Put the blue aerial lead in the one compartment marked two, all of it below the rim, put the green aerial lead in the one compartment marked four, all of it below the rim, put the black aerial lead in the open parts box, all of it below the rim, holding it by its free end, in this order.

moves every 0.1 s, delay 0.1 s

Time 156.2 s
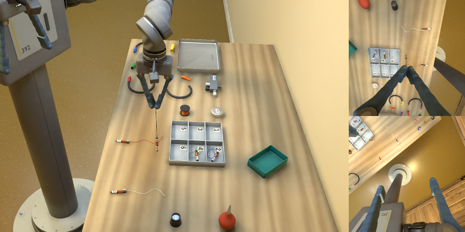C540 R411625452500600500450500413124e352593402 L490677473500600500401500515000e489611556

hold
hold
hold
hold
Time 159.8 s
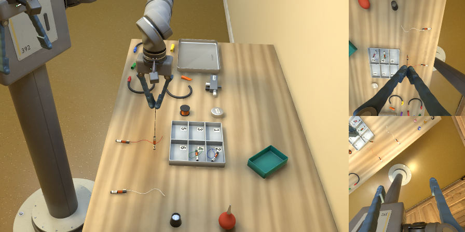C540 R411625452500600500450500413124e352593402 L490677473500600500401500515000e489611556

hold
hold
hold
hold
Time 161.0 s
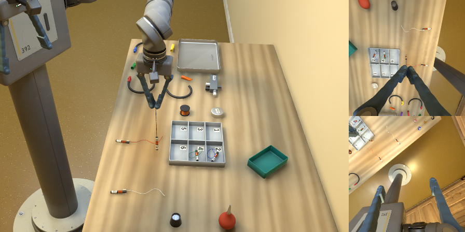C540 R411625452500600500450500413124e352593402 L490677473500600500401500515000e489611556

hold
hold
hold
hold
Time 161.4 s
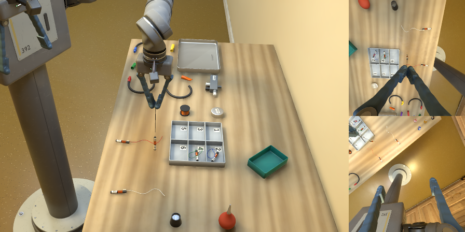C540 R411625452500600500450500413124e352593402 L490677473500600500401500515000e489611556

hold
hold
hold
hold
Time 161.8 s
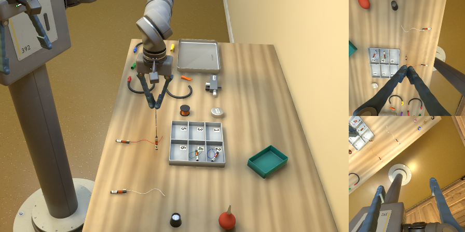C540 R411625452500600500450500413124e352593402 L490677473500600500401500515000e489611556

hold
hold
hold
hold
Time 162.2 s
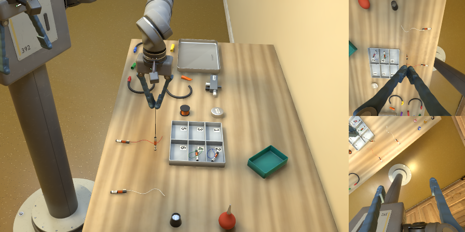C540 R411625452500600500450500413124e352593402 L490677473500600500401500515000e489611556

hold
hold
hold
hold
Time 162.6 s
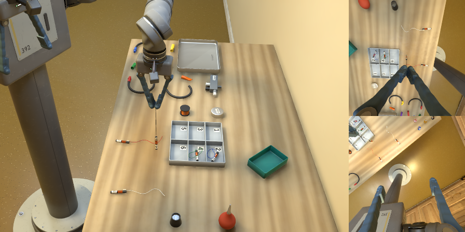C540 R411625452500600500450500413124e352593402 L490677473500600500401500515000e489611556

hold
hold
hold
hold
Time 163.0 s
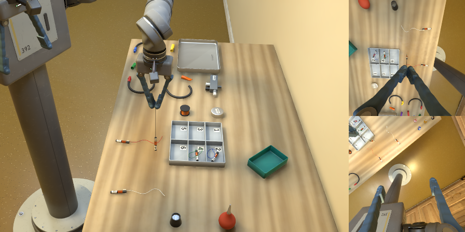C540 R411625452500600500450500413124e352593402 L490677473500600500401500515000e489611556

hold
hold
hold
hold
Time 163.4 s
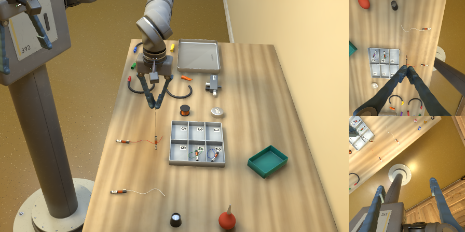C540 R411625452500600500450500413124e352593402 L490677473500600500401500515000e489611556

hold
hold
hold
hold
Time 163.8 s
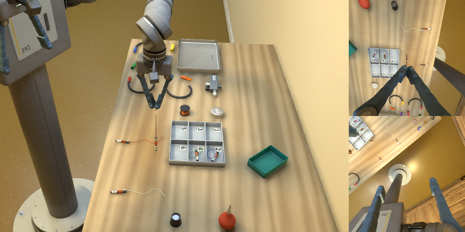C540 R411625452500600500450500413124e352593402 L490677473500600500401500515000e489611556

hold
hold
hold
hold
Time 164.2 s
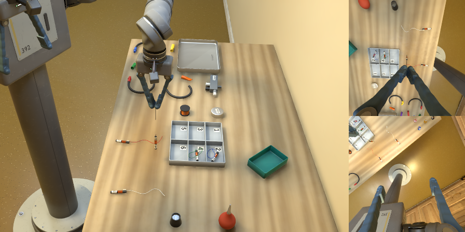C540 R411625452500600500450500413124e352593402 L490677473500600500401500515000e489611556

hold
hold
hold
hold
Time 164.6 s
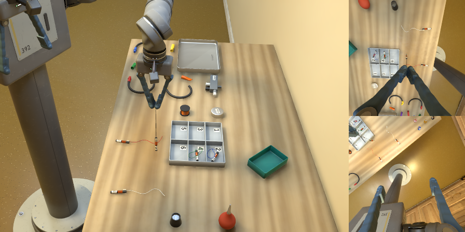C540 R411625452500600500450500413124e352593402 L490677473500600500401500515000e489611556

hold
hold
hold
hold
